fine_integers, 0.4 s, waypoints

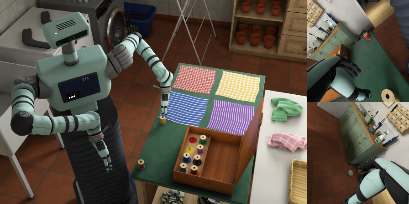R 403 4 271, 0 0 -100, 100 0 0, 81, tips 13 -10 103, 18 89 104, 3 90 105. L 96 420 122, 0 0 -100, -93 37 0, 44, tips 12 -11 104, 18 -67 105, 3 -67 106. Base. Camera 1386 -110 1550, -68 25 -69, 39 92 -5
40309,418,27059,22197,22231,-29,8060,1260,-1036,10329,1783,8898,10428,339,8962,10528,9568,42039,12213,-17613,26009,-68,4368,1247,-1098,10450,1753,-6744,10501,338,-6708,10553,0,0,0

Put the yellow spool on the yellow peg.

40337,438,27043,22197,22231,-26,8060,1258,-1031,10331,1784,8896,10429,337,8960,10529,6775,42169,10303,-17933,25859,-45,4373,1256,-1075,10449,1750,-6763,10502,340,-6720,10553,-1,0,1
